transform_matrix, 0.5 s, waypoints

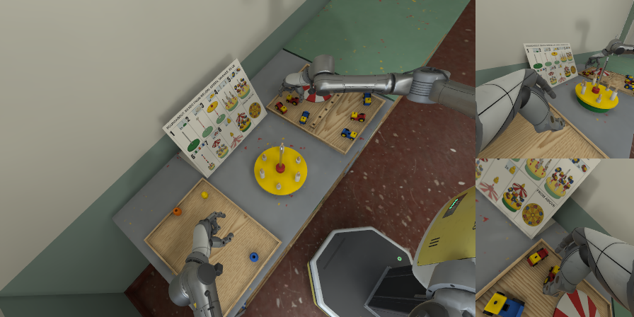R 753 -305 73, 1 1 -100, 98 21 2, 52, tips 11 4 134, 16 97 136, 7 47 80, -11 44 71. L 568 313 173, -15 -64 -75, -89 41 -18, 31, tips 13 -18 134, 17 -84 135, 7 -47 80, -11 -44 71. Base. Camera 340 355 1013, 38 -27 -89, -75 -65 -13
right matrix: -0.213 0.977 0.013 0.753 0.977 0.213 0.014 -0.305 0.011 0.016 -1.000 0.073; gripper: 0.052; thumb: 0.011 0.004 0.134; index: 0.016 0.097 0.136; middle: 0.007 0.047 0.080; ring: -0.011 0.044 0.071
left matrix: -0.424 -0.894 -0.147 0.568 -0.648 0.413 -0.640 0.313 0.633 -0.176 -0.754 0.173; gripper: 0.031; thumb: 0.013 -0.018 0.134; index: 0.017 -0.084 0.135; middle: 0.007 -0.047 0.080; ring: -0.011 -0.044 0.071
base: 0.000 0.000 0.000

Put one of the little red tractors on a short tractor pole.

right matrix: -0.097 0.995 0.017 0.762 0.995 0.097 0.003 -0.337 0.001 0.018 -1.000 0.056; thumb: 0.011 0.005 0.134; ring: -0.011 0.044 0.072
left matrix: -0.424 -0.894 -0.148 0.568 -0.648 0.413 -0.640 0.313 0.633 -0.176 -0.754 0.173; gripper: 0.032; thumb: 0.014 -0.018 0.134; index: 0.017 -0.084 0.136
